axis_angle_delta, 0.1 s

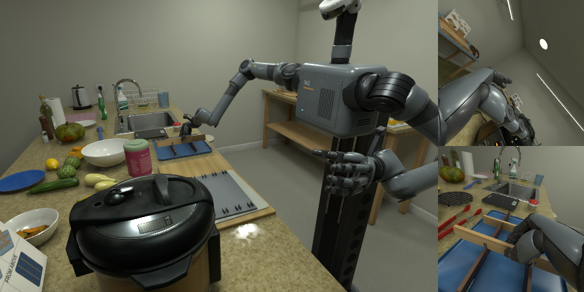R 549 -618 83, 45 -4 -89, 2 -100 6, 2, tips 16 36 124, 24 55 125, 6 55 124, -14 43 57. L 403 367 351, 90 -39 17, -39 -92 -6, 96, tips 17 13 122, 29 -106 123, 6 -107 125, -18 -107 121. Base. Camera 778 748 598, -29 -87 -39, -94 33 -2

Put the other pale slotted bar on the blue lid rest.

right position: -0.1 0.1 -0.5; rotation: 0.29 -0.13 -0.95 0.1; gripper: 0.0; thumb: 0.2 2.1 -0.8; index: -0.1 -1.3 -0.5; middle: 0.0 -0.9 -0.5; ring: 0.0 0.0 0.0
left position: 0.0 0.0 0.0
base: 0.0 0.0 0.0
